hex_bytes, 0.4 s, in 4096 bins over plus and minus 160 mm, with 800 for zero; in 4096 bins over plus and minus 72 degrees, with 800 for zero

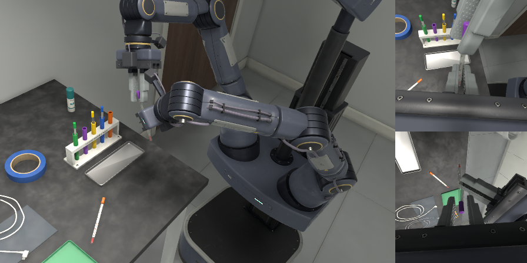R -53 592 760, 13 83 -54, 81 -41 -42, 20. L -26 642 737, -36 76 55, 76 -10 64, 7. Camera 907, 11 67 74, 99 -17 0

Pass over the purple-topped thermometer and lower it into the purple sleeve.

8088037FF7FD806804FFF800800800800800800FFF
